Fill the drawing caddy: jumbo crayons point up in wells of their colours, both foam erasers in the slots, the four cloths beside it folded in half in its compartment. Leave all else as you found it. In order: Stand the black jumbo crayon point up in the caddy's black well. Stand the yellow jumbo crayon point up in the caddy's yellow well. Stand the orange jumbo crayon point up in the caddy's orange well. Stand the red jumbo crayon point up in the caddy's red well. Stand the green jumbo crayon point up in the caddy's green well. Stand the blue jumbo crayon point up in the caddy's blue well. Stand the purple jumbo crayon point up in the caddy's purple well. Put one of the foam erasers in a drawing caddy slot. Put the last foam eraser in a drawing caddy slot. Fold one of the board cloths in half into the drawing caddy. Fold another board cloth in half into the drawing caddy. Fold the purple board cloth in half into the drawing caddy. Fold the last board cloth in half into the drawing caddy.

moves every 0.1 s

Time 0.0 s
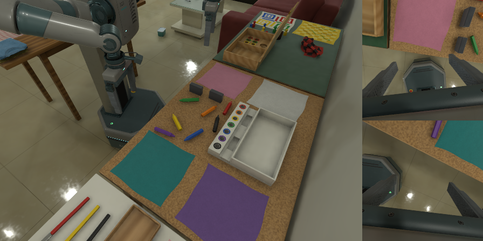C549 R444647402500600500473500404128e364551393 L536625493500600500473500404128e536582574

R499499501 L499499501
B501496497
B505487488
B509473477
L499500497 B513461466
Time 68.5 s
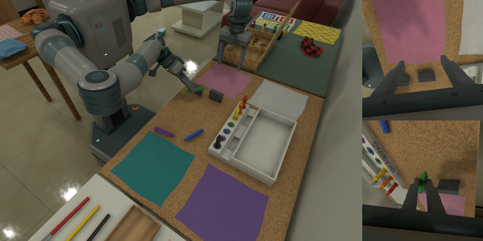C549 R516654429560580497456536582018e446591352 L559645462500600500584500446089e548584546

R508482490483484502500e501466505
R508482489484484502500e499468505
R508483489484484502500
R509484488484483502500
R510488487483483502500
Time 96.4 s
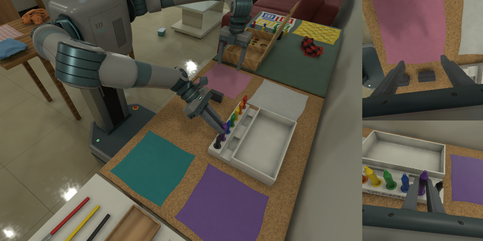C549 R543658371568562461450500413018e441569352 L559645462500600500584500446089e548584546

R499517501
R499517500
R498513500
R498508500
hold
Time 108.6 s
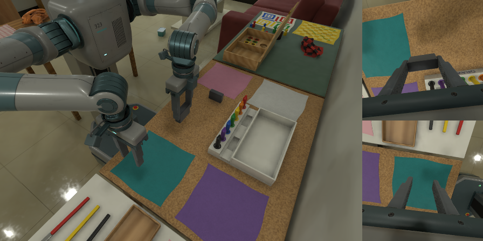C549 R464640329500600500416500554050e378565330 L502640380500600500555500583069e522575463

B520507500
L502500501 B530511500
B538515501
B544517501
B549518500
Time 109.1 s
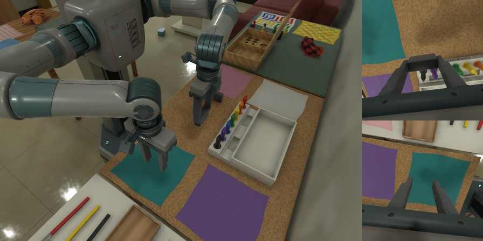C549 R484640325500600500416500554050e397565326 L523640376500600500555500583069e539576460

B551519500
B550519501
B547518501
B542516500
B535513500
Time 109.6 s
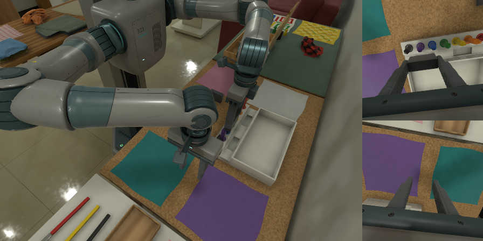C549 R511640319500600500416500554050e423565320 L549640370499600500555500584069e566575453

B527510501
B518506501
hold
hold
hold
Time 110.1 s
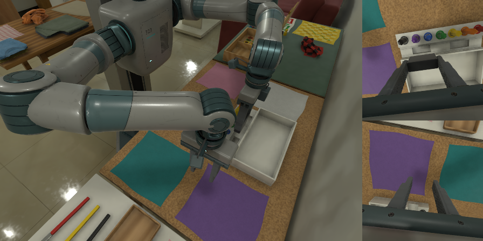C549 R517640317500600500416500554050e432565318 L555640368500600500555500584069e575575452

hold
hold
hold
hold
hold
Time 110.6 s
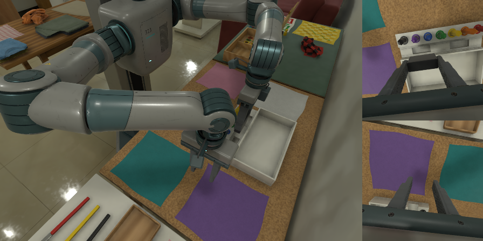C549 R517640317500600500416500554050e432565318 L556640368500600500555500584069e575575452

L499506501
L499514500
L498525500
L497532500
L497537500
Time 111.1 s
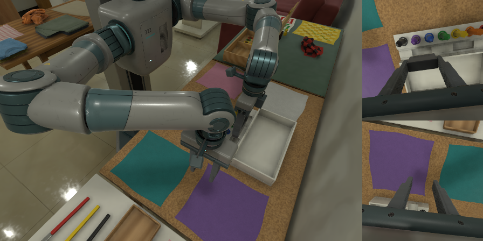C549 R517640317500600500416500554050e432565318 L555649368500600500555500584069e575579451

L498537500
L499536501
L500532501
L500526501
L500519502
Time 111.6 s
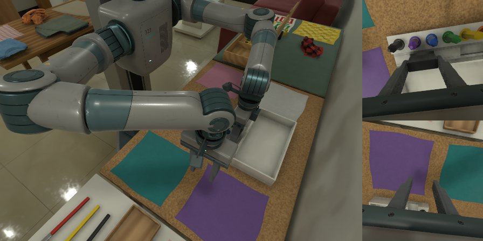C549 R517640317500600500416500554050e432565318 L555663367500600500555500584069e576588450

L499511501
hold
hold
L500499502
L500499502
hold
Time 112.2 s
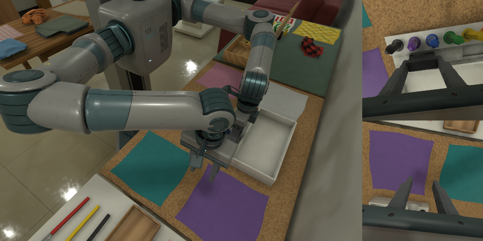C549 R517640317500600500416500554050e432565318 L555665368500600500555500584069e576590450

hold
L500501501
L500503501
L500506501
L500509501
L500511501
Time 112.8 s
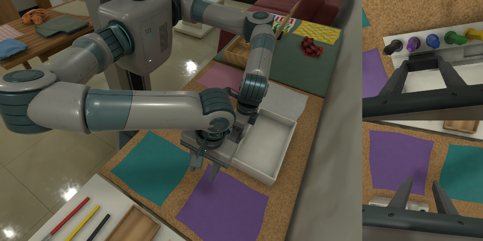C549 R517640317500600500416500554050e432565318 L555668367500600500555500584069e576591450

L500510501
L500506501
hold
hold
hold
L500499502500500500517
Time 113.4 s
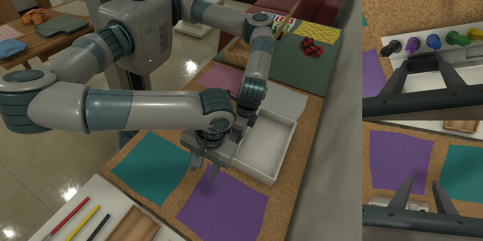C549 R517640317500600500416500554050e432565318 L555670367500600500555500584069e576593450

hold
hold
hold
L499498501
L500489501
L500478501
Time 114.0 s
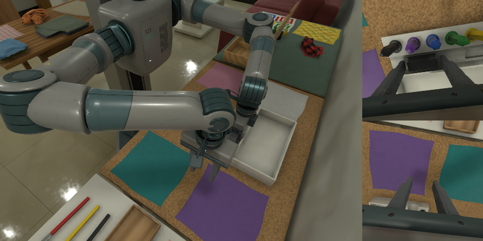C549 R517640317500600500416500554050e432565318 L555669367500600500555500584086e576592450

L500463501
L499452501
L499446502
L499448501
L499464502
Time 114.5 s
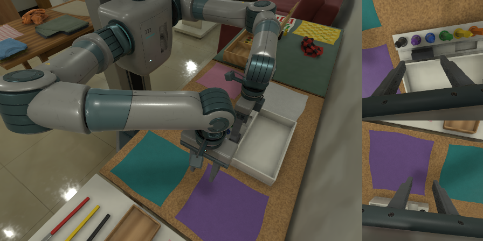C549 R517640317500600500416500554050e432565318 L555649367500600500555500584086e575582451

L500481502
hold
L500498501
hold
hold
L499499507500504499500
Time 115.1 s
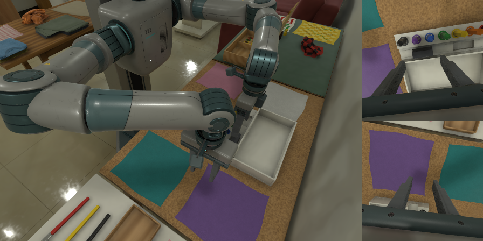C549 R517640317500600500416500554050e432565318 L555646367500600500555500584086e575579451

L498498514500509499500
L497497523500515500500
L496496530500519500500
L496496534500522500500
L496497535500523500500
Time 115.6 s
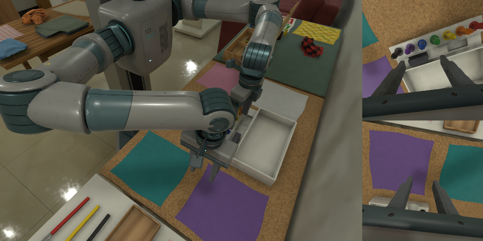C549 R517640317500600500416500554050e432565318 L554646376501600500571500570086e580578458

L495497534500523501500
L495497534500523501500
L495497534501523501500
L495497535501523500500
L495497535501523500500
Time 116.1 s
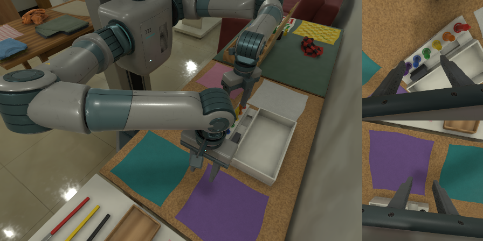C549 R517640317500600500416500554050e432565318 L552645390500600499591500542086e587578468

L495496535500523500500
L496496535500523500500
L495497535501523501500
L495501536501523501500
L495505537501523500500
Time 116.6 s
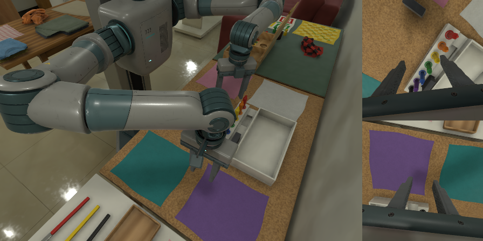C549 R517640317500600500416500554050e432566318 L549644405500600499600500509086e592579478

L495510539500523500500
L494513541500523500500
L494515542501523501500
L494516542501523500500
L494517542501523500500
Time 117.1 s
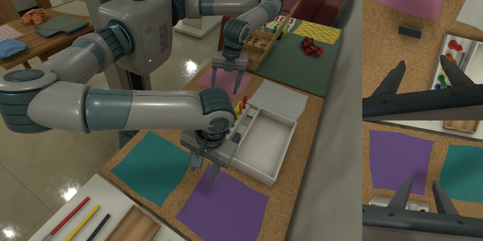C549 R517640317500600500416500554050e432566318 L547650421500600499597500474086e597583490

L494518542501523500500
L495521541501522500500e509514528
L495526539500521500500
L496535529500515501500
L497540517500509501500
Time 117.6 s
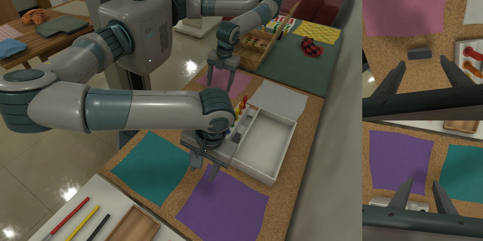C549 R517640317500600500416500554050e432566318 L545660437500600499584499446086e601591501

L498539508
L499531503
L500519502
hold
hold
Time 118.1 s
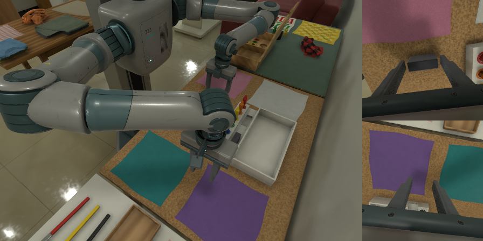C549 R517640317500600500416500554050e432566318 L545672439499600500582500443086e601600503

hold
L499499501500500500496
hold
hold
L500499501500500500496
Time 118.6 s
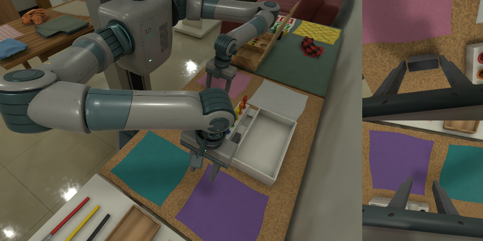C549 R517640317500600500416500554050e432566318 L545672439499600500582500443082e601600502

hold
L500500501500500500496
hold
L500500501500500500496
hold
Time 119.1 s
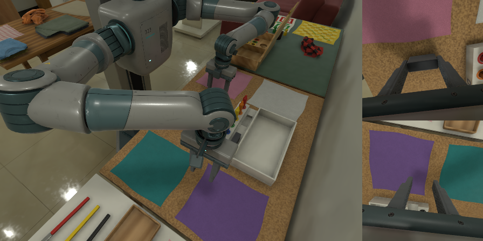C549 R517640317500600500416500554050e432566318 L545672439499600500582501443070e601600502

L499499501500500500496
hold
L499499501500500500496
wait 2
L500488501
L500475501
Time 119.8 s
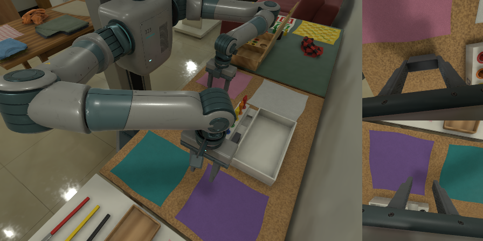C549 R517640317500600500416500554050e432566318 L545670439499600500582501443069e601599502

L501461500499496499500e500472501
L503455498500491499500e500468501
L505459495500484500500e499470501
L506468493500480500500e498477499
L506474492500478500500e499481500
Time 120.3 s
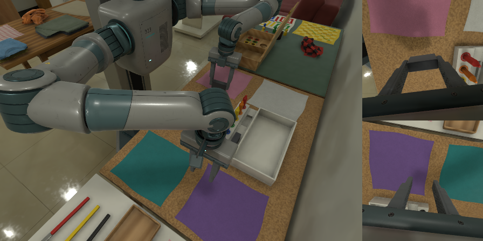C549 R517640317500600500416500554050e432565318 L546655437500600500591500459069e601588502

L506476492500477500500
L506477492500477500500
L506477492500477500500
L506477492500477500500
L507477492500477500500
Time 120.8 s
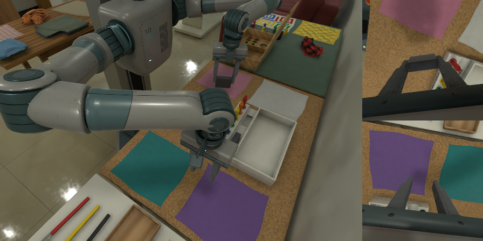C549 R517640317500600500416500554050e432565318 L549645433500600500600500492069e600580501

L509480490500477500500
L511483486499477500500
L515489481499477499500
L518494476500477499500
L521497473500477499500
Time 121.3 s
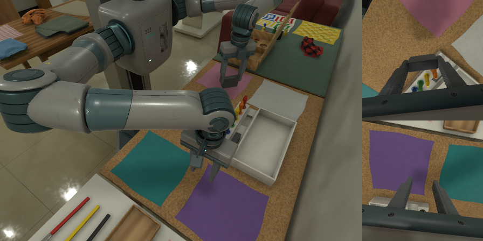C549 R517640317500600500416500554050e432565318 L555640425500600500596500527069e598576499

L522498472500477500500e496497486
L522498472499477500500
L522498472499477499500
L522498471499478499500
L522498471499477499500
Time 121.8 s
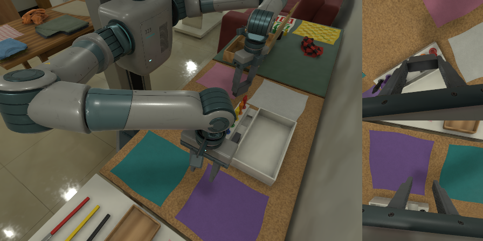C549 R517640317500600500416500554050e432566318 L565639413500600500582500557069e596574492

L522498471499477499500
L522499472499477499500
L521503472499478499500
L520511474499479500500
L514529482499485500500
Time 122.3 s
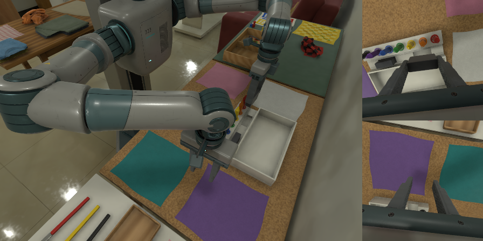C549 R517640317500600500416500554050e432565318 L574641400500600500559500581069e594575484

L508545491
L503553498500497499500
L501551500
L500542501
L499532501499500500500
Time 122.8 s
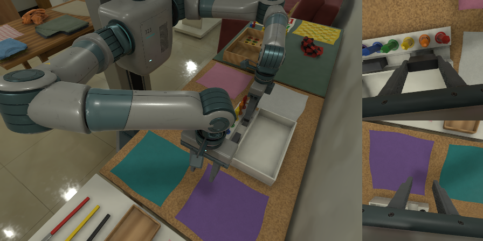C549 R517640317500600500416500554050e432565318 L575662399500600500555499583069e595586481

L499519502
hold
hold
hold
L500500501
L500502500
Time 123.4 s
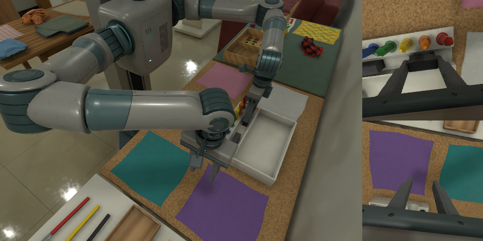C549 R517640317500600500416500554050e432566318 L575665399500600500555500583069e595590482

L500506501
L499510501e499504497
L499511501
L500510501
L500506501
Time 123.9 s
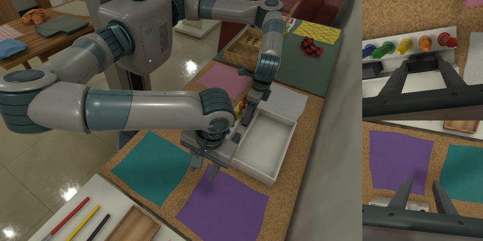C549 R517640317500600500416500554050e432566318 L575670399500600500555500583069e595591481

hold
hold
hold
L500499501500500500517
hold
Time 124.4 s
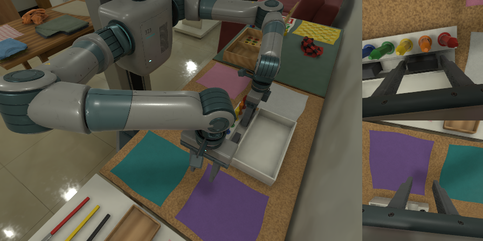C549 R517640317500600500416500554050e432566318 L575670399500600500555500583086e595591481

hold
hold
L499498502
L499490502
L500478501
L500463501
